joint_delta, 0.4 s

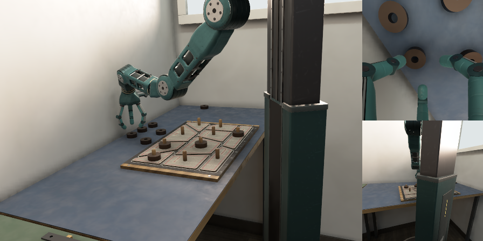R joints 49 40 64 -23 -71 -144, 423 -455 884, 0 0 -100, -11 99 0, 62, tips 0 -39 152, 34 20 152, -34 20 152. Torso joints 689. Base. Camera 287 990 1287, -6 -96 -27, -100 8 -6

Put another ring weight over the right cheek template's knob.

R500526400480571539501t500500500i501501500m500500500 B500500500
